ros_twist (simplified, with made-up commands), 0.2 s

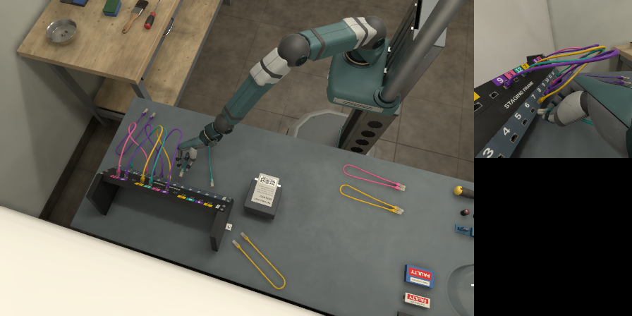R 597 592 921, 3 79 -61, 100 0 5, 1, tips 16 36 125, 16 58 126, 7 45 64. Base. Camera 210 932 2090, 16 -35 -93, -95 -30 -5

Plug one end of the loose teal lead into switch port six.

twist: {linear: {x: 0.006, y: 0.067, z: 0.007}, angular: {x: -0.06, y: 0.02, z: 0.05}}
gripper: {position: 0.000}
thumb: {thumb_x: 0.001, thumb_y: -0.006, thumb_z: 0.000}
index: {index_x: 0.000, index_y: 0.000, index_z: 0.000}
middle: {middle_x: 0.000, middle_y: 0.000, middle_z: -0.006}
cmd_vel: {linear: {x: 0.000, y: 0.000}, angular: {z: 0.00}}
